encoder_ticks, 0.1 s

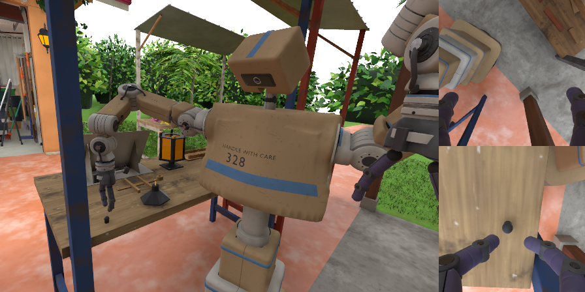R joints -13 106 -9 120 -62 3 47, 241 -501 75, 0 1 -100, 27 96 0, 29, tips 0 -23 146, 0 22 147. L joints 156 34 -121 111 -84 51 9, 315 284 359, 0 0 -100, 82 57 0, 126, tips 0 75 146, 0 -74 147. Torso joints 493. Base. Camera 689 164 515, -87 -43 -24, -46 88 9
1902,3253,1950,3409,1338,2079,2581,29,0,-23,146,0,22,147,3826,2439,671,3311,1092,2626,2156,126,0,75,146,0,-74,147,493,0,0,2048

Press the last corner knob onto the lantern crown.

1859,3241,1977,3401,1347,2058,2579,29,0,-23,146,0,22,147,3826,2439,671,3311,1092,2625,2155,126,0,75,146,0,-74,147,493,0,0,2048
